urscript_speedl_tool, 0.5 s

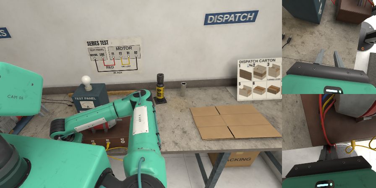R -380 663 481, -1 97 26, 100 1 3, 11. L -633 576 675, 42 91 1, 2 0 -100, 34. Base. Camera 720, -4 57 82, 100 6 0

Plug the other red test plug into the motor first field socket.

speedl(in_tool([-0.001, 0.000, 0.000, 0.00, -0.01, 0.00]), a=5) # right
rq_move(189) # right
speedl(in_tool([0.000, 0.001, 0.000, 0.00, 0.00, 0.00]), a=5) # left
rq_move(177) # left
set_base([0.000, 0.000, 0.000])
